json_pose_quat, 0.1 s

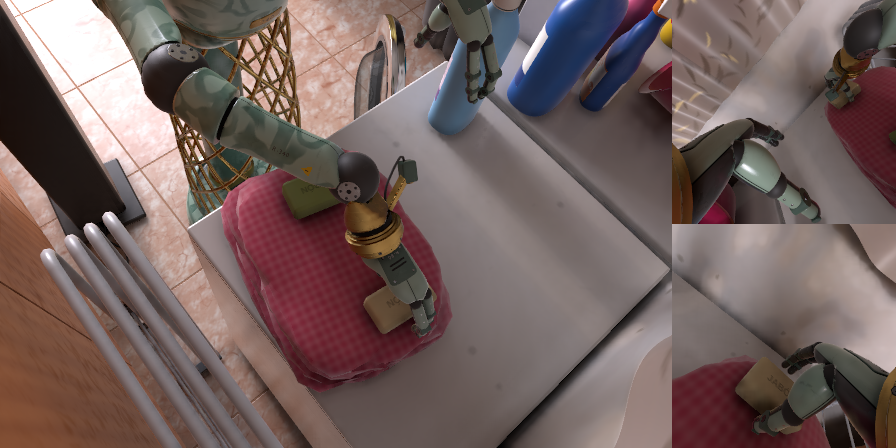R 606 -134 145, 9 8 -99, 99 -13 8, 70, tips 13 -2 105, 18 80 105, 3 81 105. L 441 47 304, 0 0 -100, -100 0 0, 81, tips 13 10 103, 18 -89 104, 3 -89 105. Camera 667 -370 804, -27 32 -91, 63 77 8
{"right": {"position": [0.606, -0.134, 0.145], "rotation": [0.002, 0.749, 0.659, 0.061], "gripper": 0.070, "thumb": [0.013, -0.002, 0.105], "index": [0.018, 0.080, 0.105], "middle": [0.003, 0.081, 0.105]}, "left": {"position": [0.441, 0.047, 0.304], "rotation": [0.000, -0.707, 0.707, 0.001], "gripper": 0.081, "thumb": [0.013, 0.010, 0.103], "index": [0.018, -0.089, 0.104], "middle": [0.003, -0.089, 0.105]}}

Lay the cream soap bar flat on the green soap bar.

{"right": {"position": [0.606, -0.134, 0.138], "rotation": [0.002, 0.749, 0.659, 0.060]}, "left": {"position": [0.442, 0.047, 0.304], "rotation": [0.000, -0.707, 0.707, 0.000]}}
